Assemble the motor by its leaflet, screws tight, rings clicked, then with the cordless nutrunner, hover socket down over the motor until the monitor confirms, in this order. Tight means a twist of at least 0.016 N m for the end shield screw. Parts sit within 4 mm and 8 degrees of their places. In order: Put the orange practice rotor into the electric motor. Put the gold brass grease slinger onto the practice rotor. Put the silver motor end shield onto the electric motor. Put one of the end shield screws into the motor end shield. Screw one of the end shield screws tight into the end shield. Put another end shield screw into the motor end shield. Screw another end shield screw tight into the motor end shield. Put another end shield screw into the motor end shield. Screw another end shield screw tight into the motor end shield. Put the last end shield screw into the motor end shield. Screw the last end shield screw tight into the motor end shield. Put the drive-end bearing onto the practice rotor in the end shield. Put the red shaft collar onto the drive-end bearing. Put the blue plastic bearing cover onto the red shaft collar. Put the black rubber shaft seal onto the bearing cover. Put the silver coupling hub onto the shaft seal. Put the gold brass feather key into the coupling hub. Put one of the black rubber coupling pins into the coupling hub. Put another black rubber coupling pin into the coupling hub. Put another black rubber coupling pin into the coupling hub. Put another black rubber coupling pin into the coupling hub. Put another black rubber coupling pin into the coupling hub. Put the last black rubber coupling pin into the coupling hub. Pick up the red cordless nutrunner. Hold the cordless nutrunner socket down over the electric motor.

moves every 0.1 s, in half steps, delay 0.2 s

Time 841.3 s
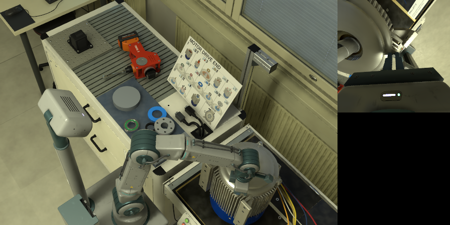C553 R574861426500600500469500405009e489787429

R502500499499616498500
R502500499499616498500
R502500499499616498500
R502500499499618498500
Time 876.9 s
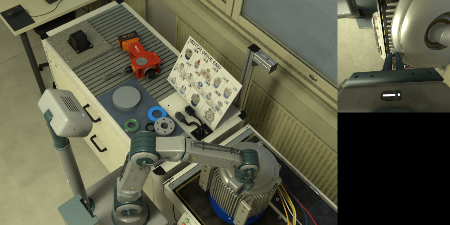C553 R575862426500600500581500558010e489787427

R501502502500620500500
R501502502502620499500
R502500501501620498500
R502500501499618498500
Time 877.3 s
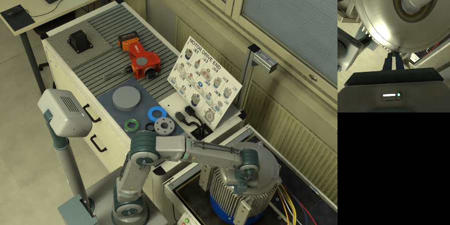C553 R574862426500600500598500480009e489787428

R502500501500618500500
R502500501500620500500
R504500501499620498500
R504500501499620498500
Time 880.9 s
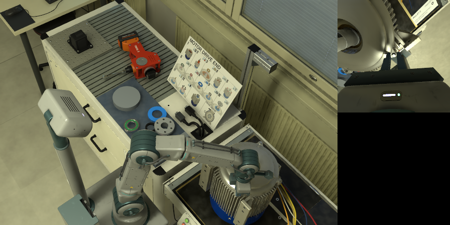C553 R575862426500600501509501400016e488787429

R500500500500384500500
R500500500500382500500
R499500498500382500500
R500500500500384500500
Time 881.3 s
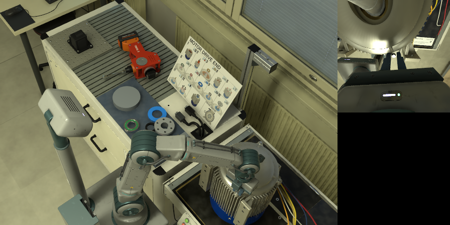C553 R574862426500600500580500440016e489787429

R500500500500384500500
R500498500500384500500
R501500502501384502500
R501502502501384502500
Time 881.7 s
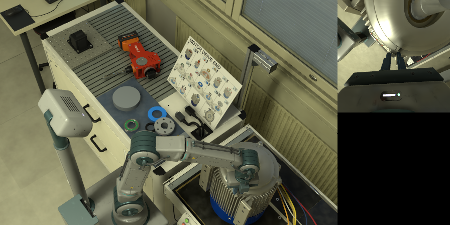C553 R574862426500600500598500519016e489787428

R499502502500384500500
R498502501500390500500
R498500501500430500500
R501500502500472500500
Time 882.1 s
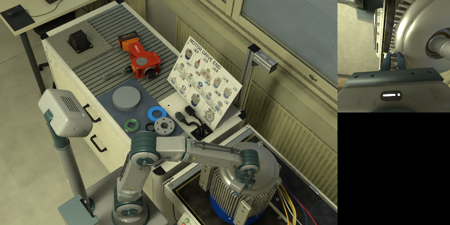C553 R575862426500600500552500585016e489787428

hold
hold
hold
hold
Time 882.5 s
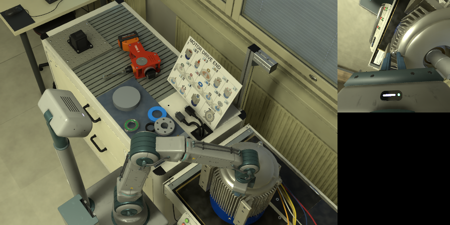C553 R574862426500600500532500595016e489787427

R500502500500500500484
hold
R500502500
hold
R500502500500526500500
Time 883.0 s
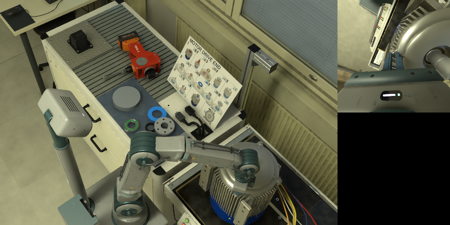C553 R574862426500600500532500595009e488787428

R500502500500570500500
R500502500500604500500
R501502502500616500500
R501502502500602500500
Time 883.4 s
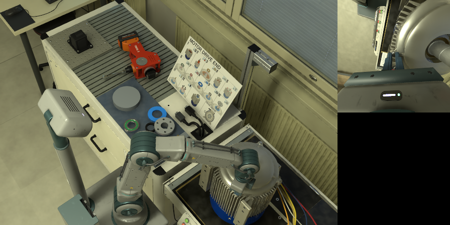C553 R574862426500600500560500580009e489787428

R501502502500572500500
R501502502500550500500
R501502502500540500500
R501502502500540500500
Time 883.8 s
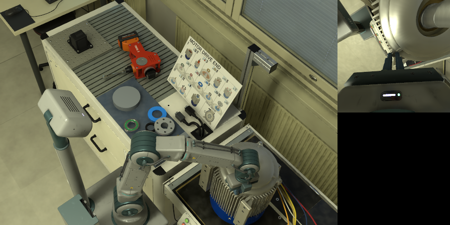C553 R574862426500600500595500530009e489787428

R501502502500540500500
R502502501500556500500
R502500501499586498500
R502500501499608498500
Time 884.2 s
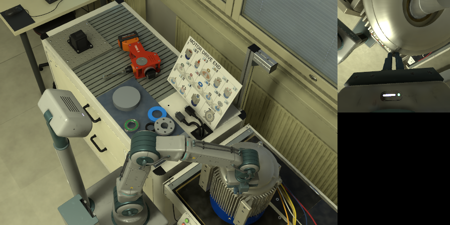C553 R574862426499600500600501502009e489787428

R502500501501616498500
R500500500502618499500
R502500499499618498500
R500500500500600500500
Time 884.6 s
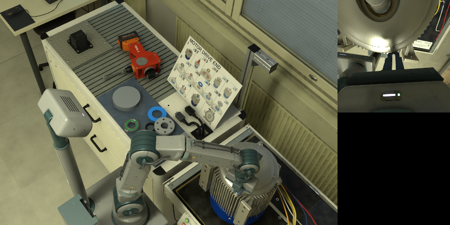C553 R574862426500600500574500433009e489787429

R500500500500570500500
R500500500500548500500
R500500500499540498500
R500500500500538500500
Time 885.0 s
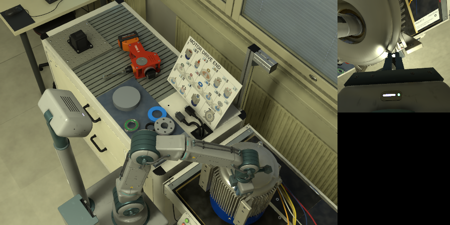C553 R574862426500600500520500402009e489787429

R500500500500538500500
R500500500500544500500
R500500500499552498500
R500500500500558500500
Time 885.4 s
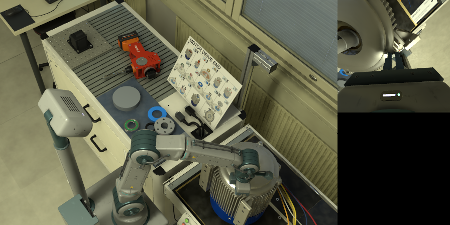C553 R574862426500600500492500400009e489787429

R502500499500562500500
R502500499500564500500
R500500500499564498500
R500500500499562498500
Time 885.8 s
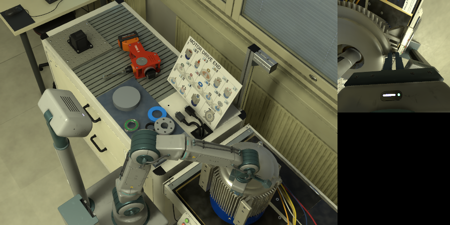C553 R574862426500600500451500413009e489787429

R500500500499562498500
R502500499500562500500
R502500499500564500500
R502500499499564498500
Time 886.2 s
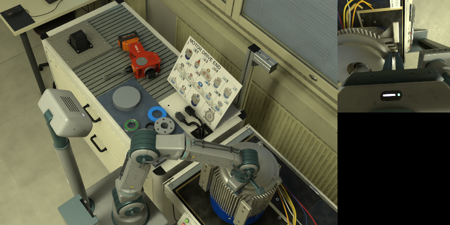C553 R574862426500600500418500443009e489787430

R500500500500492500500
hold
hold
hold
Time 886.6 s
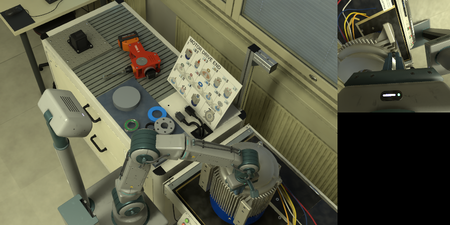C553 R574862426500600500410500455009e489787430

hold
R500500500500514500500
R500500500500526500500
R500500500500520500500
R500500500500510500500
